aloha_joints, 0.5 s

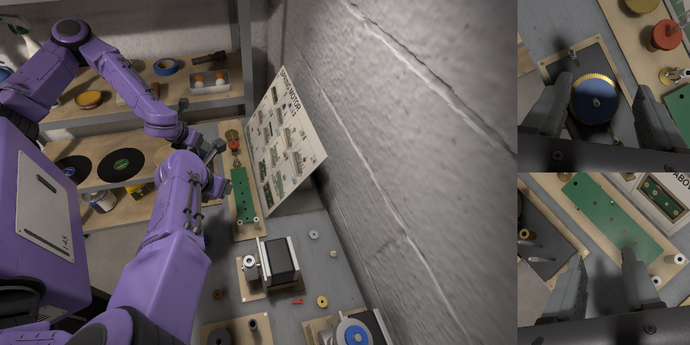R joints 130 32 54 124 73 49 43, 462 -31 167, 40 31 -87, 60 -80 0, 36. L joints 112 45 61 125 36 101 87, 474 196 118, 40 30 -87, 59 -80 0, 62. Torso joints 780. Base. Camera 374 -417 721, 29 54 -79, 87 -49 -2
[1.946, 0.793, 1.073, 2.185, 0.629, 1.763, 1.512, 0.66, 2.269, 0.564, 0.939, 2.169, 1.276, 0.855, 0.742, 0.38, 0.780, 0.000, 0.000, 0.000]

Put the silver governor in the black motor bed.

[1.969, 0.942, 1.098, 2.034, 0.779, 1.443, 1.008, 0.47, 2.024, 0.234, 1.031, 1.713, 1.396, 0.814, 0.544, 0.38, 0.780, 0.000, 0.000, 0.000]
